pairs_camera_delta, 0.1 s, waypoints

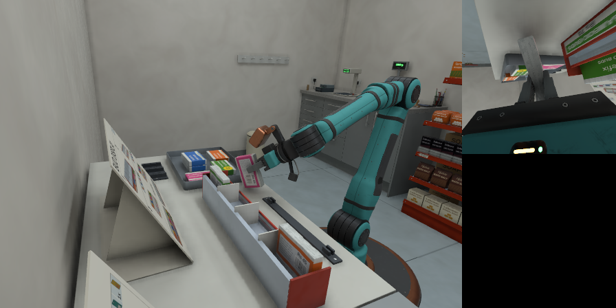R 75 50 981, -71 40 58, -52 26 -81, 17. Base. Camera 455, 3 -94 -33

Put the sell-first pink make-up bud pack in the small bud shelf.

position x=-7 y=-9 z=-1 rotation rx=-6.1 ry=+3.4 rz=-9.6 grip=-1 | base forward=+0 left=+1 turn_left=+0.0
